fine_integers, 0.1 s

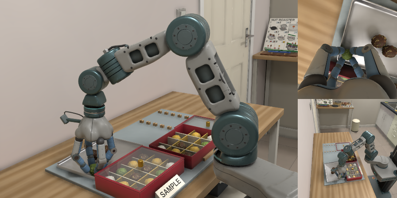R 586 112 40, 5 8 -100, -40 -91 -10, 27, tips 0 -24 157, 23 0 157, 0 22 157, -23 0 157. Base. Camera -88 697 520, 59 -75 -30, -80 -60 -5
58566,11157,4048,-29831,6325,-424,2692,0,-2372,15731,2289,0,15707,0,2220,15743,-2330,0,15744,0,0,0

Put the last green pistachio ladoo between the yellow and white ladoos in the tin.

58571,11162,5938,-29836,6324,-433,1238,0,-1736,15471,1396,0,15312,0,1242,15289,-1399,0,15361,0,0,-2
